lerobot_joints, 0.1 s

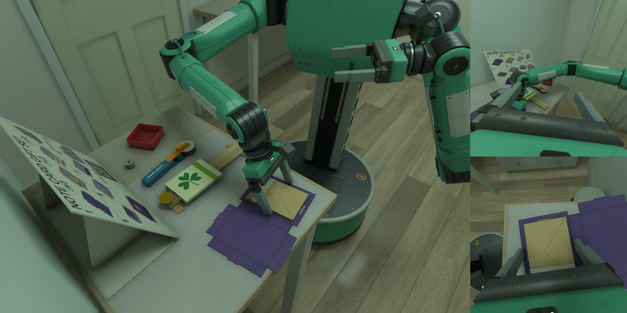R joints 81 20 -86 84 -89 67 -24, 637 44 21, 2 42 -91, 100 -6 -1, 104. L joints 35 28 -7 137 -97 70 -6, 461 92 297, 33 -94 -13, -94 -33 -3, 110. Torso joints 518. Base. Camera 1088 213 598, -61 -39 -68, -50 86 -5
{"right_j1.pos": 80.8, "right_j2.pos": 19.9, "right_j3.pos": -86.3, "right_j4.pos": 84.2, "right_j5.pos": -88.6, "right_j6.pos": 67.0, "right_j7.pos": -24.4, "right_grip.pos": 94, "left_j1.pos": 35.2, "left_j2.pos": 27.5, "left_j3.pos": -6.9, "left_j4.pos": 136.6, "left_j5.pos": -96.6, "left_j6.pos": 70.1, "left_j7.pos": -5.5, "left_grip.pos": 100, "t1.pos": 517.9, "forward.pos": 0.0, "left.pos": 0.0, "turn_left.pos": 0.0}

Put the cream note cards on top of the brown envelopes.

{"right_j1.pos": 82.8, "right_j2.pos": 21.0, "right_j3.pos": -85.5, "right_j4.pos": 85.8, "right_j5.pos": -88.2, "right_j6.pos": 68.2, "right_j7.pos": -20.4, "right_grip.pos": 94, "left_j1.pos": 35.2, "left_j2.pos": 27.5, "left_j3.pos": -6.9, "left_j4.pos": 136.6, "left_j5.pos": -96.6, "left_j6.pos": 70.1, "left_j7.pos": -5.5, "left_grip.pos": 100, "t1.pos": 518.0, "forward.pos": -0.1, "left.pos": 0.0, "turn_left.pos": 0.0}
